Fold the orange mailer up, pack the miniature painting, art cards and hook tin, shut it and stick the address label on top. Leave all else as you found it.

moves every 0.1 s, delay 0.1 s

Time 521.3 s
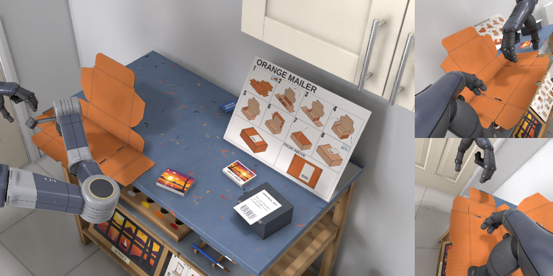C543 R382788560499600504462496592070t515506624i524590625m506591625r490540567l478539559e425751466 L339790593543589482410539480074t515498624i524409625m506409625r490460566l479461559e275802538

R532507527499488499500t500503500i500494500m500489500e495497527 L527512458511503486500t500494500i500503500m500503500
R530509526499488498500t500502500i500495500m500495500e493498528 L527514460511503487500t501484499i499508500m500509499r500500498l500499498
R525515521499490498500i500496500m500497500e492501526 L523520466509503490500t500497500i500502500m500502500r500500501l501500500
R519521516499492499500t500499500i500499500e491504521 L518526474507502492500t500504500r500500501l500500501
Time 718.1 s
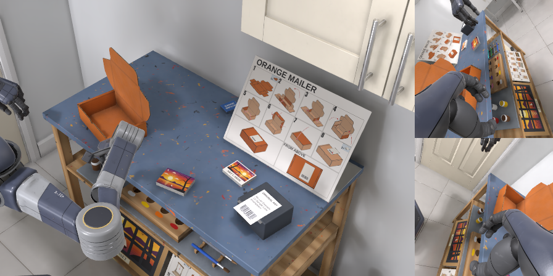C543 R427781519500600500446500584050t515514624i523579625m506579625r490540566l479539560e439725422 L342780582516597518409508541040t515480624i523426625m506425625r490460566l479461560e266788563

B523484496
B510494498
hold
hold
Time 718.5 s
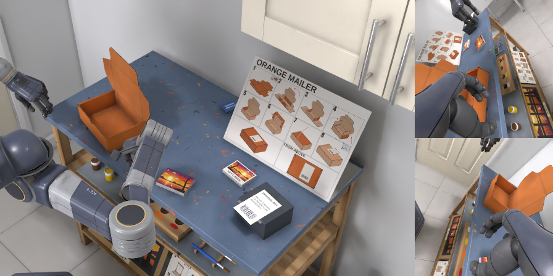C543 R441781520500600500447500585050t515514624i523579625m506579625r490540566l479539560e451725423 L357780584516597518410507542040t515480624i523426625m506425625r490460566l479461560e279788566

R499499500500500500500
hold
hold
hold
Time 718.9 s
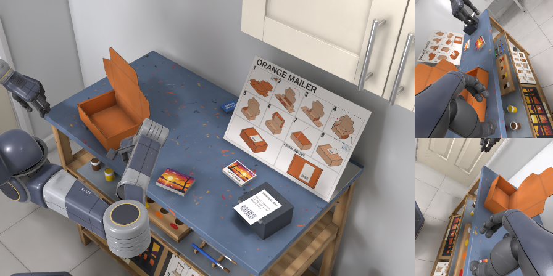C543 R439780520500600500447500585050t515514624i523579625m506579625r490540566l479539560e450725423 L355780584517597518410508542040t515480624i523426625m506425625r490460566l479461560e279788567

hold
hold
hold
R505500504500507498500t500497500i500504500m500503500
